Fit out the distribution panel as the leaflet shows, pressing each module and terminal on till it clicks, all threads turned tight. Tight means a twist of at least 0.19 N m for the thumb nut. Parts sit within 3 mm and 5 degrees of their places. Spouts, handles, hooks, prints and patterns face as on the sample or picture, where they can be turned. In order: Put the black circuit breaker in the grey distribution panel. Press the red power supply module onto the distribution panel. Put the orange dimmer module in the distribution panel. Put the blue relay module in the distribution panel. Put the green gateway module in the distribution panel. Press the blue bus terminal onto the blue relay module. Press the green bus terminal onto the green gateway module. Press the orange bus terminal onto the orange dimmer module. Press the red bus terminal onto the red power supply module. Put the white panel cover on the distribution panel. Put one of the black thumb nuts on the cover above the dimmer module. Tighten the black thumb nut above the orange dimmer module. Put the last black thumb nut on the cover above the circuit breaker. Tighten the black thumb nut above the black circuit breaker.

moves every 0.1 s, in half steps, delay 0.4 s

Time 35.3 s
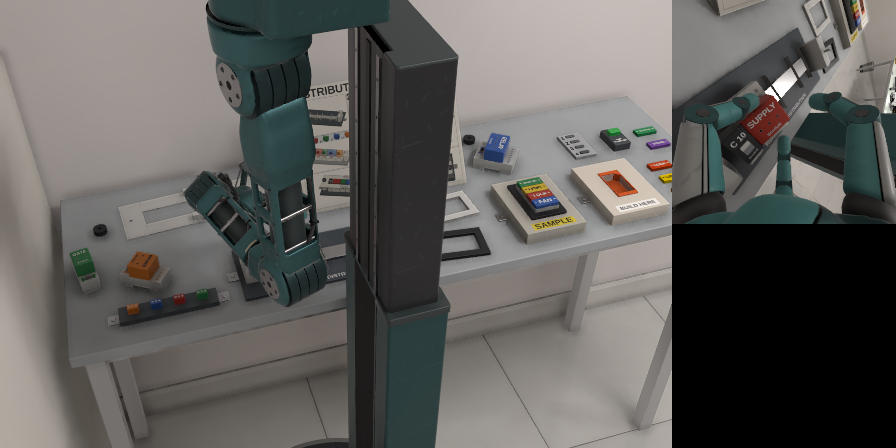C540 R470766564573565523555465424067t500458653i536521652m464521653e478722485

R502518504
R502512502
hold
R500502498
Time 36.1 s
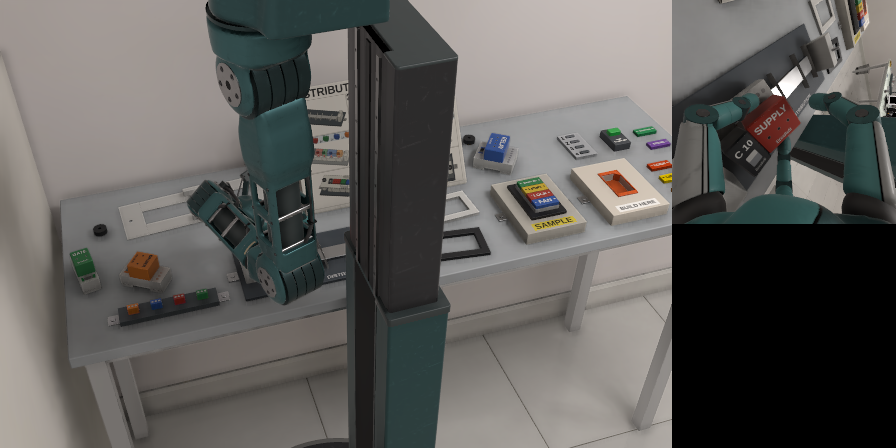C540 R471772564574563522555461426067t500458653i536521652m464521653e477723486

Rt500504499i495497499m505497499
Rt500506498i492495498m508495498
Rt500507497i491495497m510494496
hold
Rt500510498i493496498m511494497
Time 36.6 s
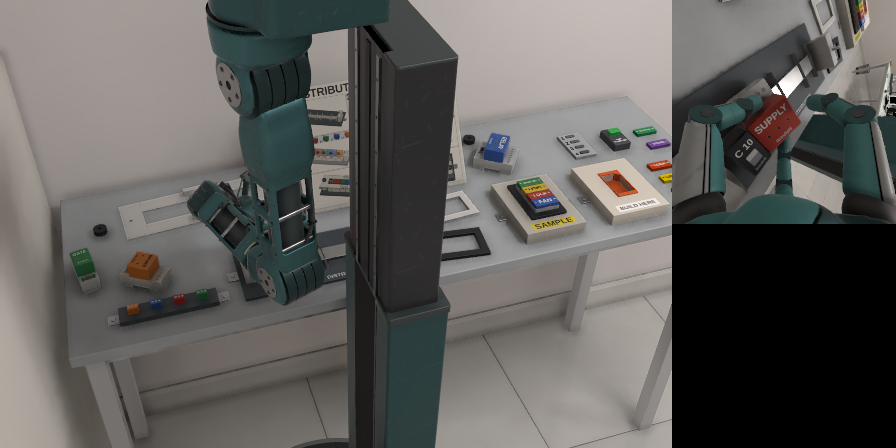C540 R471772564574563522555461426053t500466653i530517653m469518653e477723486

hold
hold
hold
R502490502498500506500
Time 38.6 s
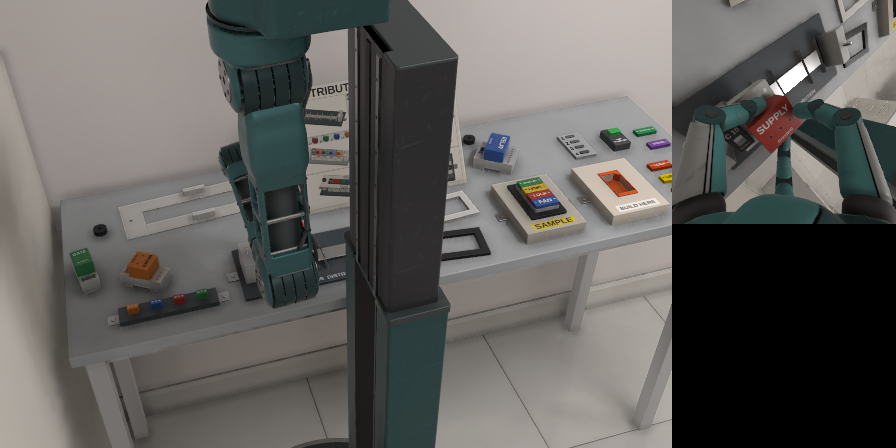C540 R473761565555582516564471429042t500467652i518511649m471517652e476722483

hold
R500500500500498500500
R500504500
R500508500
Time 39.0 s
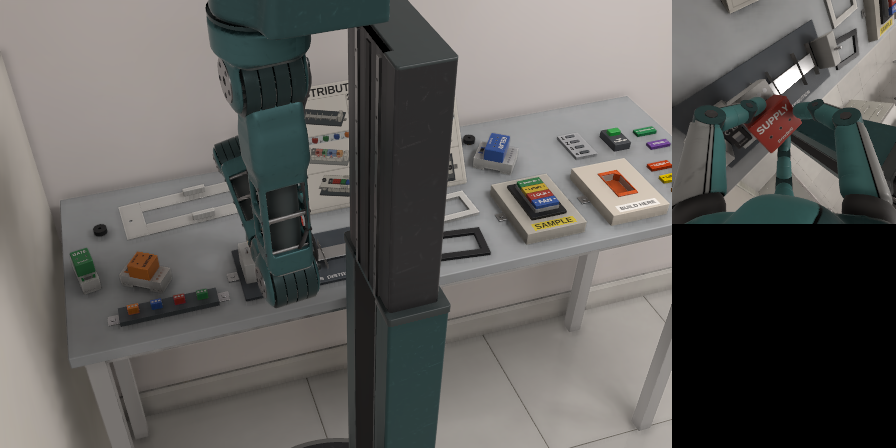C540 R473758565556581517564470429042t500467652i518511649m471517652e476722483

R500516500
R500526500
R500534500
R500540500
R500536500
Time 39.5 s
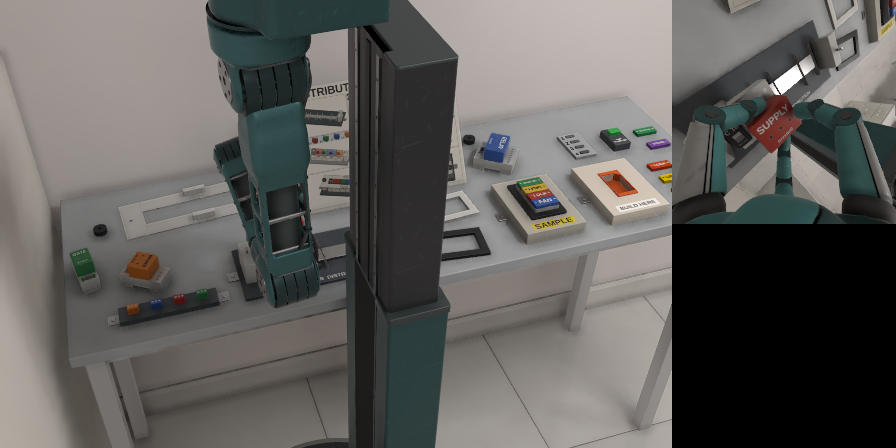C540 R473759565556581517565470430042t500467652i518511649m471517652e476722483

R500530498
R500524500
R500520500
R500516500
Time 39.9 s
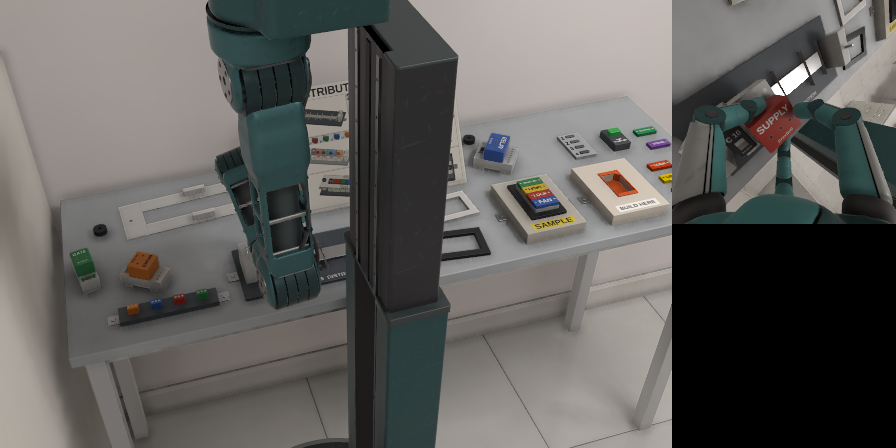C540 R473767565556581517564470430042t500467652i518511649m471517652e476722482

R500516500
R500518500
R500516500
R500516500
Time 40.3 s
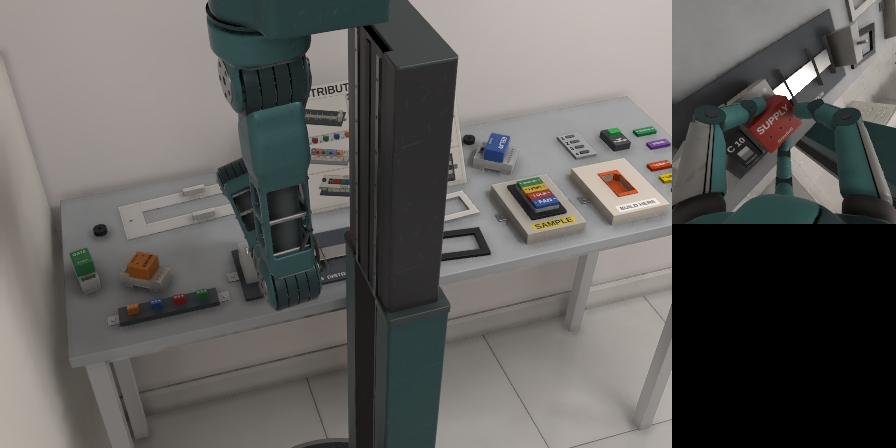C540 R473772565556581517564470430042t500467652i518511649m471517652e477722481

R500520498
R500526498
R500530498
R500530498
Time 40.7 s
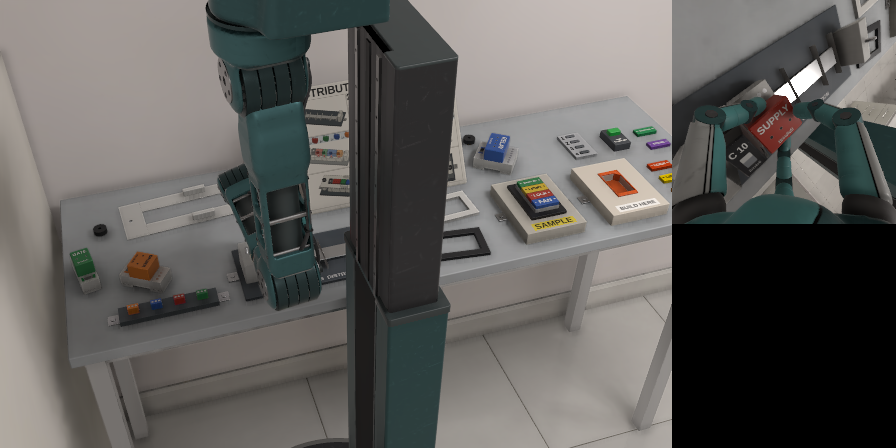C540 R473775565556581517564470430042t500467652i518511649m471517652e477722482

hold
hold
R500518498t500513496i493496497m519489494
R500508498t500520492i484491491m528484488
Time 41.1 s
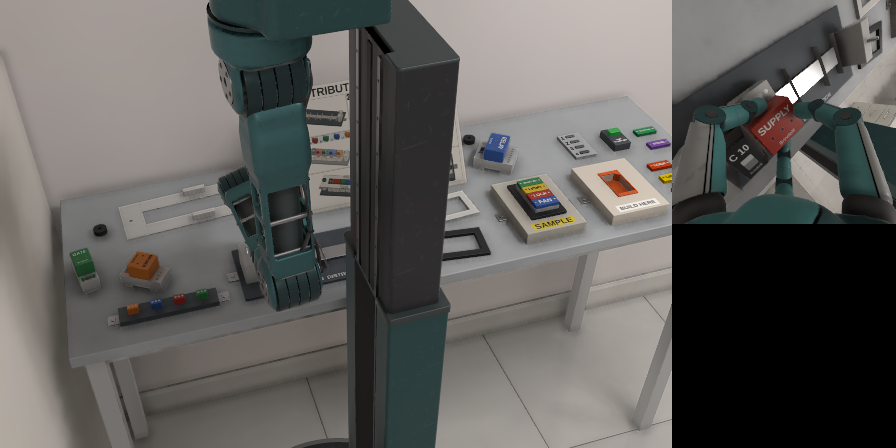C540 R473775565556581518565471430041t500469652i519511649m471517651e477722482

R500500500t500521492i484491491
R500494500t500516494i489494494m522488491
R500494498t500506498i498499499m508496498
R500494498t500499500i502501501m499500500
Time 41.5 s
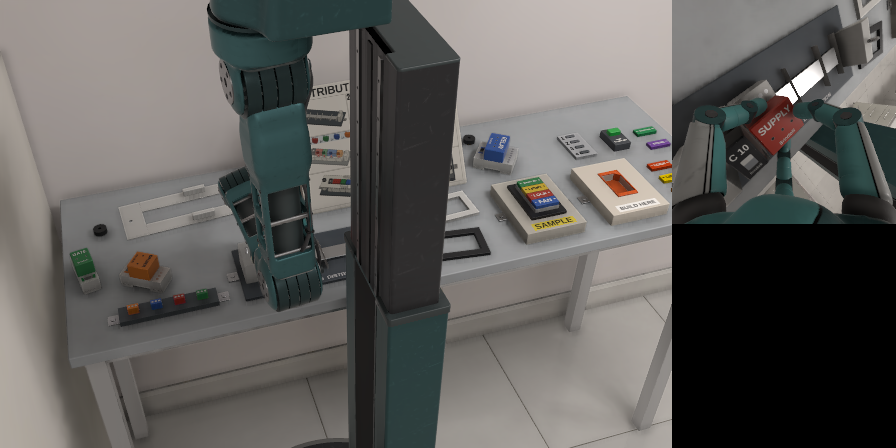C540 R473775565556581518565471430040t500468652i517510648m471517651e477722482

Rt500499500i503502501
Rt500499499i504503501m499501499
Rt500499499i504502500m499501499
Rt500499499i504502500m498501499
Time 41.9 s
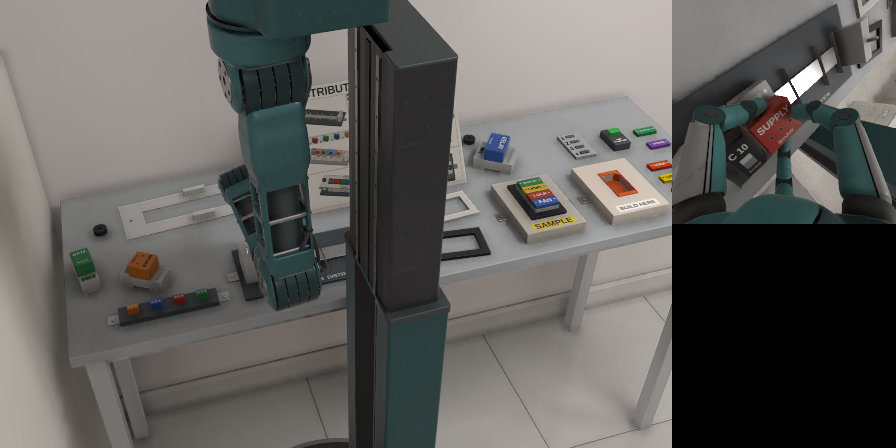C540 R473775565556581517565470430041t500467652i516509648m470517652e477722481

Rt500499500m498501500
Rm499500500
R500492500i505503502m500500501
R500484500t500499501i508505503
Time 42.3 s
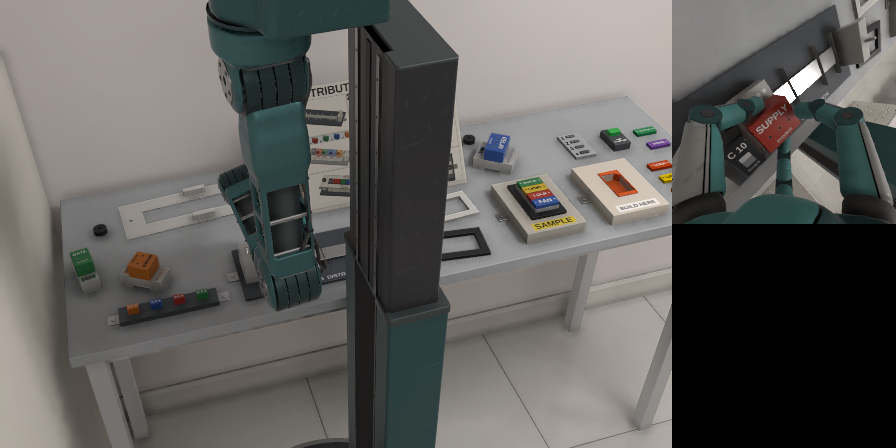C540 R473774565556581517565470430047t500464651i520512648m468518651e477722481

R498476500i509505503
R498474498t500501501i502501503m501500501
R496476498t500507500i494496501m505497500
R496482496t500512500i491495501m509495501
R496490498t500512500i490494500m510494500
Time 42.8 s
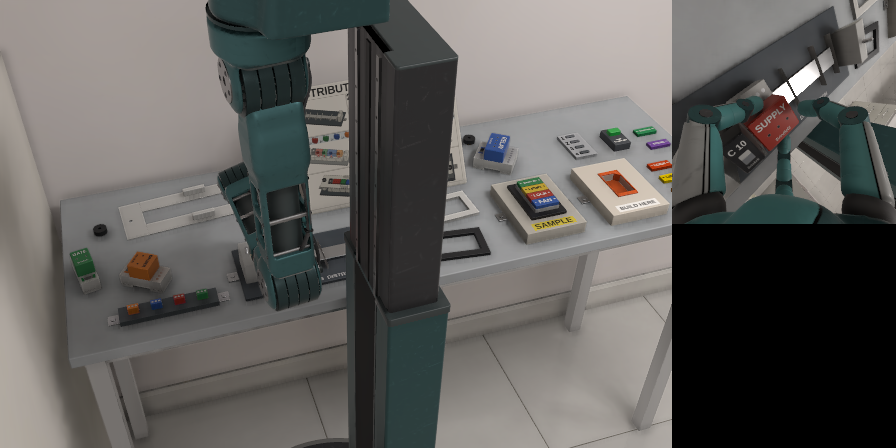C540 R473772565556581517565470430054t500463652i527515651m467519652e477722481

Rt500510500i496497500m510494500
Rt500505500i496498500m505497500
Rt500503500m504498500
Rt500502499i497498499m502499499
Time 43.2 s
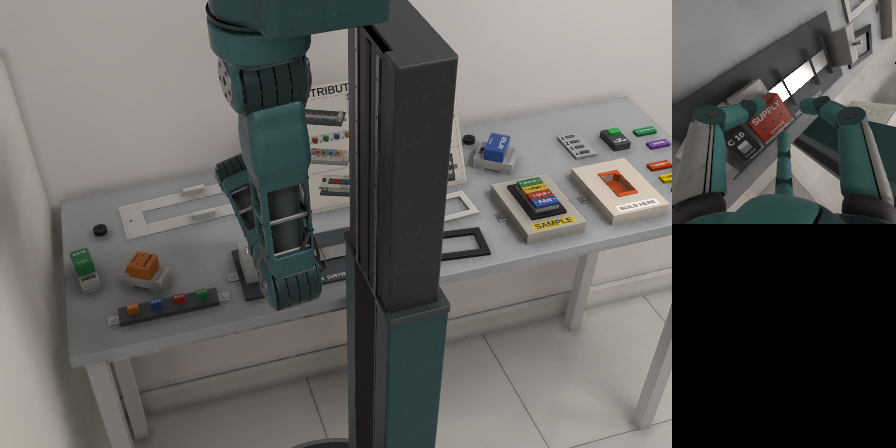C540 R472767564556581517565470430041t500472652i523513653m473516652e477722482

Rt500507497i491495496m508495496
Rt500501499i498499499m502499499
R500506500t500504499i494497498m506497498
R500510500500502502500t500506498i492495496m508495497
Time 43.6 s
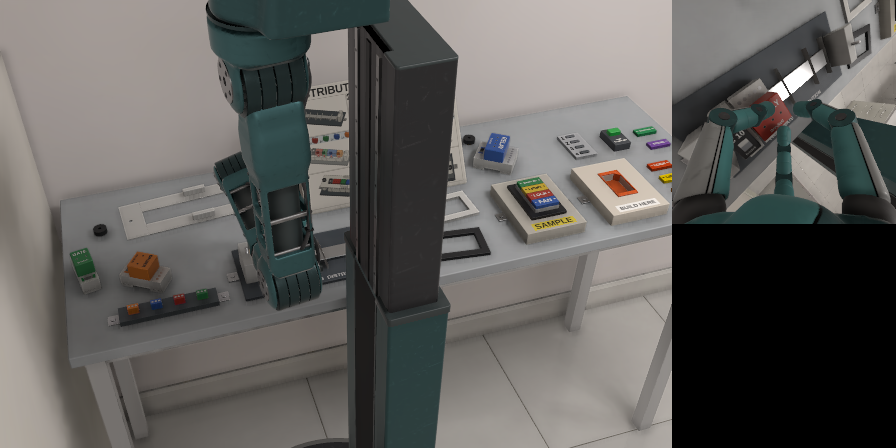C540 R472767564556581517565470430026t500479652i518510653m480511652e477722482

R500514500t500507497i491495495m509495496
R500512500t500495502i506504503m496503503
R500512500
R500512500
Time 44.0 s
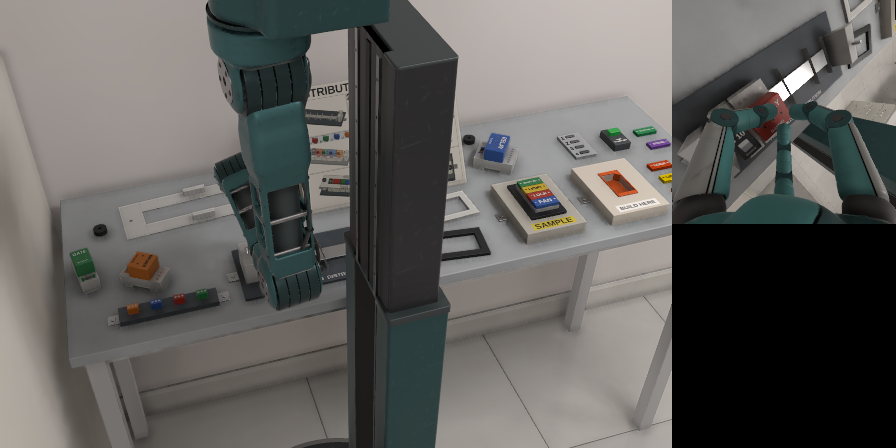C540 R472768564556581517564470429012t500484650i511506650m487508650e477722482

Rt500493503
Rt500492504m495503503
Rt500491504m494504503
Rt500490505m493504503
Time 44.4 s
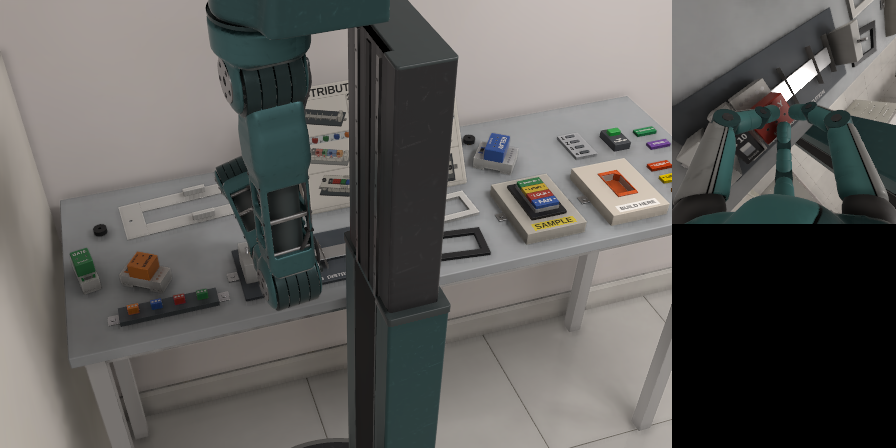C540 R472770564556581517564471429015t500485650i516509652m487508650e477722482

Rt500489505m492505503
R500506498t500487506m491505504
R502500498t500486506m490506504
R500494500t500485505
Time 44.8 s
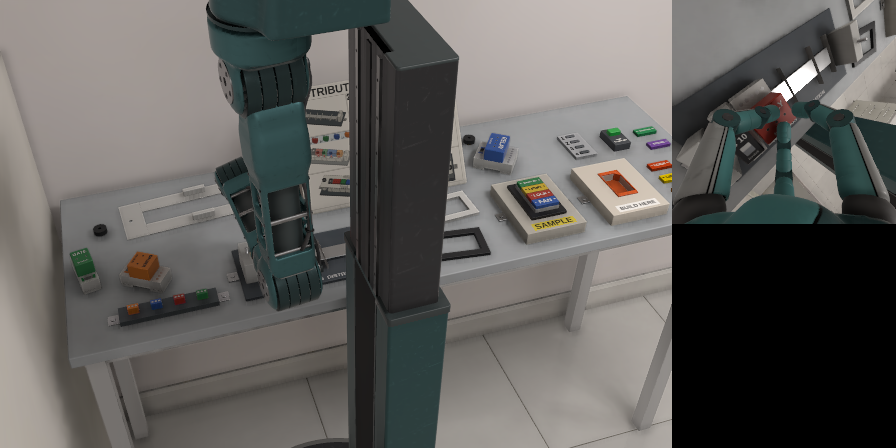C540 R472770564556581517564471429016t500485650i517510653m487508651e477722482

R500490502t500484504i502501500m490506503
R494482500500498500500t500480502i507504500m487507501
R484474499500494500500t500478500i511507500m489506499
R458480495500482498500t500487498i515508500m490505498
R433494491500474498500t500495498i514508500m492504499
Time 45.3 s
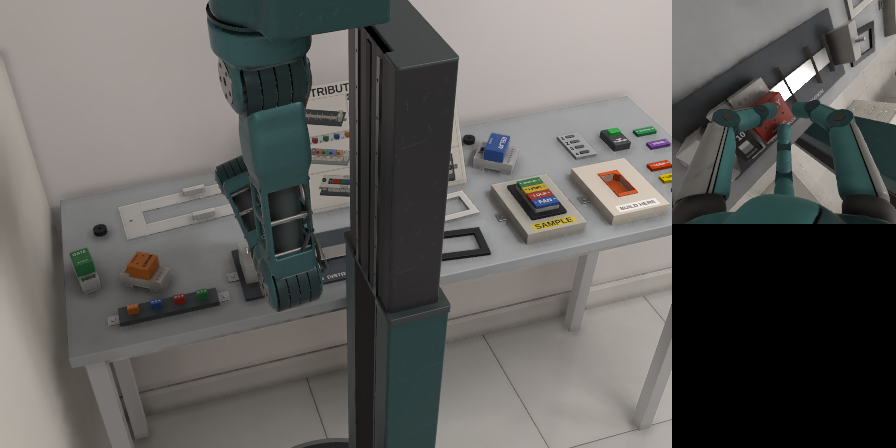C540 R472769564556581517564471429027t500478653i517510653m480512654e477722481

R427502487500472498500t500501498m495503499
R431502489500472500500t500502499
R425502490502470500500
R413500488502466500500
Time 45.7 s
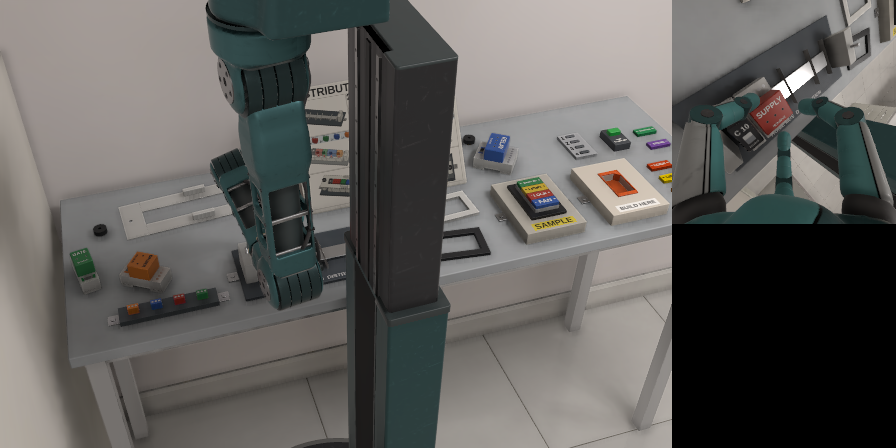C540 R466765564555581522570470435060t500456654i529517653m467519653e478722482

R399500485502460498500
R390500482502456498500
R384500481504456498500
R384500483504456500500
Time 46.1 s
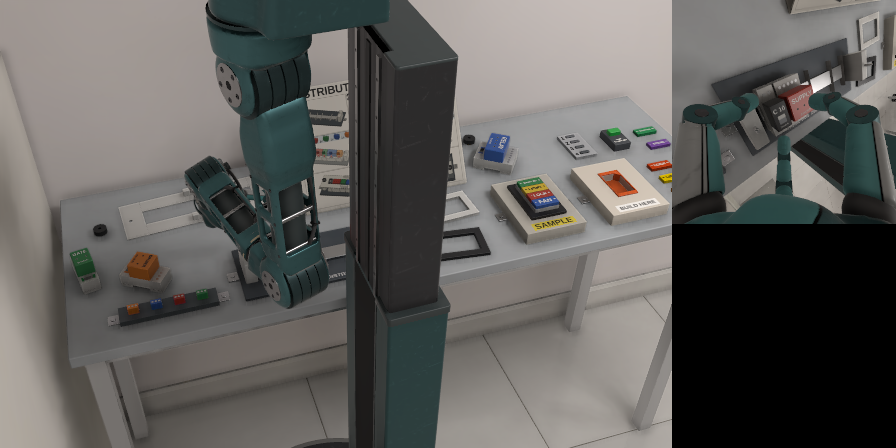C540 R450765562550580533581470450067t500458652i536521653m464521652e479722485

R384500483504456500500
R388500482504456498500
R396500484506462498500
R413500486504468498500
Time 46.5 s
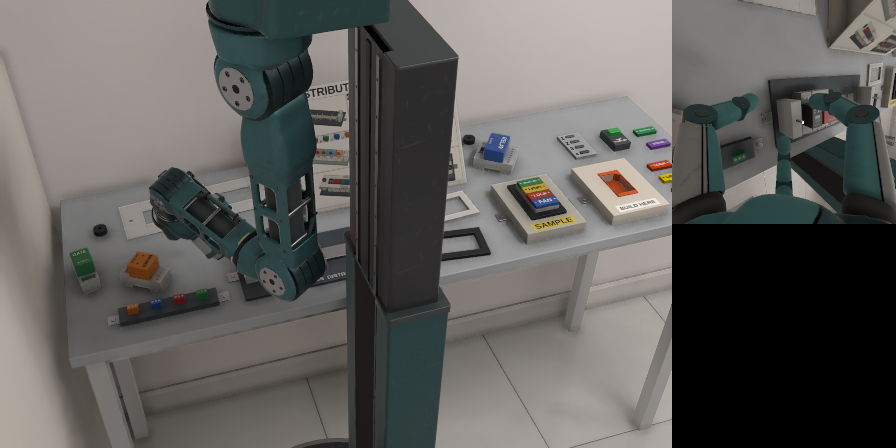C540 R427765559539578549592469476067t500458652i536521653m464521652e474723490

R435500491504476500500
R459500493502484500500
R482502495500492500500
R494500498
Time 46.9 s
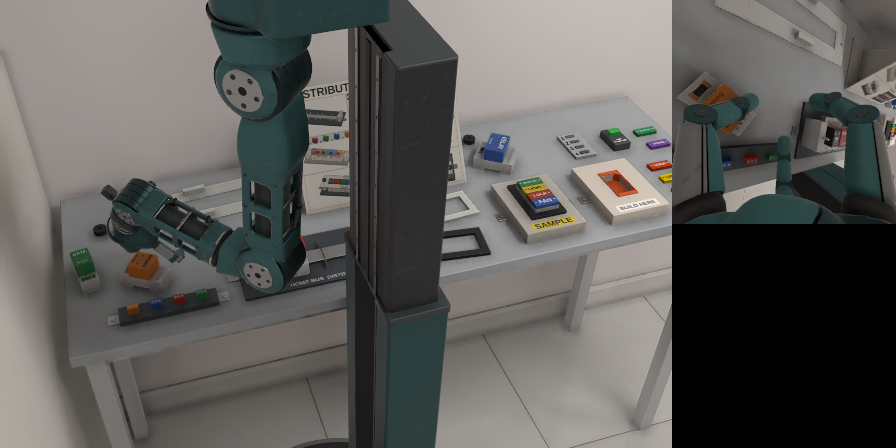C540 R405765556525575561594467502067t500458652i536521653m464521652e466723495

hold
hold
R500510500
R500522500
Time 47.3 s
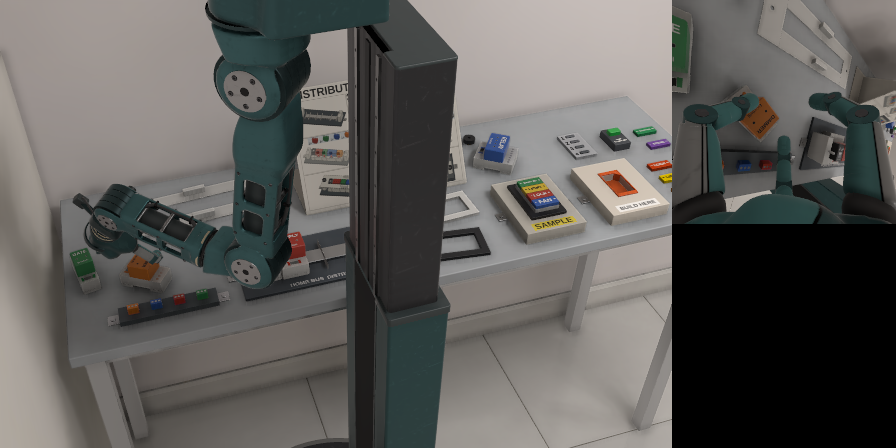C540 R397765555519574564594466511067t500458652i536521653m464521652e463722495

R502530500
R502530498
R500528498
R500526500
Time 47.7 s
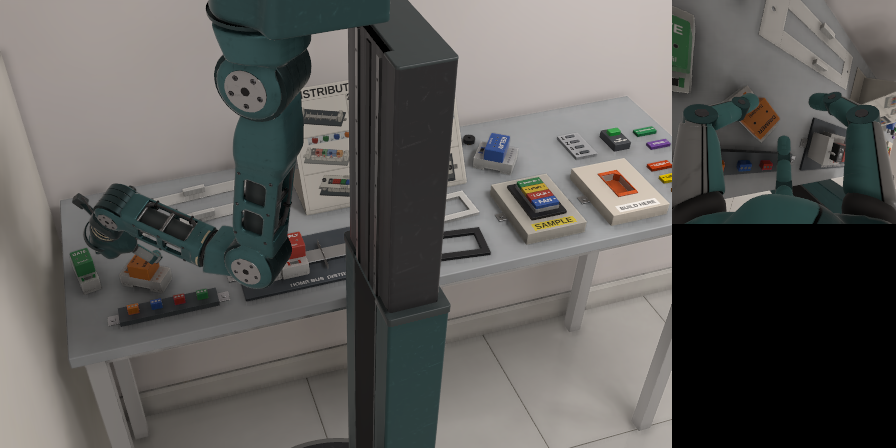C540 R397766555519574564594467511067t500458652i536521653m464521652e464722495

R500524500
R500520500
R500512500
hold
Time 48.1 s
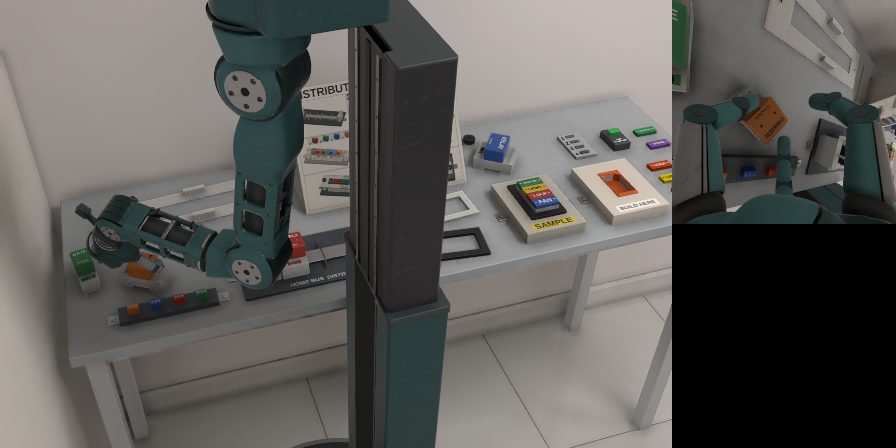C540 R397772555519574564594466511067t500458652i536521653m464521652e464722495

R500500500
hold
Rt500503500i497498500m502499500
Rt500508500i493496500m507496500
